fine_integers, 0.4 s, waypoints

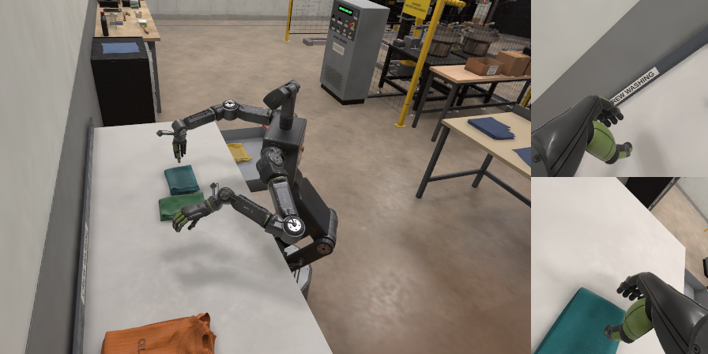R 592 -19 907, -14 22 -97, 52 -81 -26, 63, tips 15 8 125, 21 86 126, 4 86 125, -13 86 122, -28 88 109. L 325 519 959, 35 23 -91, -75 -51 -42, 43, tips 15 -18 124, 21 -76 125, 4 -76 125, -12 -76 121, -28 -79 109. Base. Camera -166 1516 2001, 14 -80 -58, -97 -22 8
59188,-1855,90732,-27730,-8119,1143,6276,1497,788,12459,2119,8556,12557,392,8572,12514,-1274,8603,12184,-2794,8836,10927,32545,51886,95927,-24289,12824,-2925,4345,1495,-1759,12420,2111,-7611,12538,368,-7598,12547,-1223,-7637,12124,-2786,-7850,10923,0,0,0

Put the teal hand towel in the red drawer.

59785,-747,85371,-27518,-8859,1165,6323,1501,755,12459,2115,8560,12556,395,8535,12519,-1268,8541,12185,-2780,8783,10929,32529,51836,95988,-24280,12830,-2923,4362,1503,-1760,12420,2104,-7534,12536,371,-7600,12544,-1217,-7561,12124,-2705,-7826,10922,0,3,0
